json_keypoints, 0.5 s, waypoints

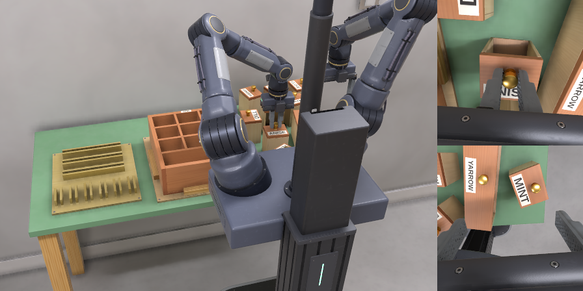R 320 -257 245, 0 0 -100, 1 -100 0, 110. L 388 -84 116, 0 0 -100, -9 -100 0, 18. Base. Camera -1039 509 1147, 78 -21 -59, -26 -97 0
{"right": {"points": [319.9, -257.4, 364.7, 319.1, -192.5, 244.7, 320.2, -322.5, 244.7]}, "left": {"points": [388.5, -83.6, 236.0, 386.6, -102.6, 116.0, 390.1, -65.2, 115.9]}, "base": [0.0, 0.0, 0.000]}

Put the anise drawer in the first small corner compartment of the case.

{"right": {"points": [319.9, -257.2, 364.7, 319.0, -192.4, 244.6, 320.1, -322.4, 244.8]}, "left": {"points": [393.4, -72.5, 354.0, 392.3, -82.8, 234.0, 394.2, -62.9, 233.9]}, "base": [0.1, 0.0, 0.000]}
